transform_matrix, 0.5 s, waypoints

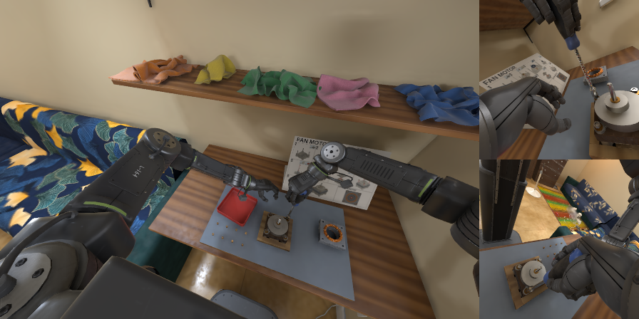R 473 -66 249, -6 -6 -100, -56 83 -1, 20, tips 12 19 104, 20 51 105, 5 53 106, -9 36 47, -18 35 43. L 520 21 141, -3 -42 -90, -52 78 -35, 26, tips 12 -20 104, 20 -59 106, 5 -58 105, -8 -34 55, -18 -33 50. Base. Camera 132 27 752, 66 23 -71, 33 -94 0
right matrix: -0.827 -0.559 -0.063 0.473 -0.556 0.829 -0.060 -0.066 0.086 -0.014 -0.996 0.249; gripper: 0.020; thumb: 0.012 0.019 0.104; index: 0.020 0.051 0.105; middle: 0.005 0.053 0.106; ring: -0.009 0.036 0.047; little: -0.018 0.035 0.043
left matrix: -0.854 -0.519 -0.032 0.520 -0.458 0.781 -0.424 0.021 0.245 -0.348 -0.905 0.141; gripper: 0.026; thumb: 0.012 -0.020 0.104; index: 0.020 -0.059 0.106; middle: 0.005 -0.058 0.105; ring: -0.008 -0.034 0.055; little: -0.018 -0.033 0.050
base: 0.000 0.000 0.000

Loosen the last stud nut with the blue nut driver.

right matrix: -0.874 0.480 -0.072 0.477 0.480 0.877 0.026 -0.065 0.076 -0.012 -0.997 0.250; gripper: 0.005; thumb: 0.013 0.032 0.101; index: 0.020 0.050 0.104; middle: 0.005 0.045 0.102; ring: -0.009 0.035 0.047
left matrix: -0.854 -0.519 -0.032 0.520 -0.458 0.781 -0.424 0.020 0.245 -0.348 -0.905 0.141; index: 0.020 -0.059 0.105; middle: 0.005 -0.059 0.105; ring: -0.008 -0.034 0.056; little: -0.018 -0.033 0.049
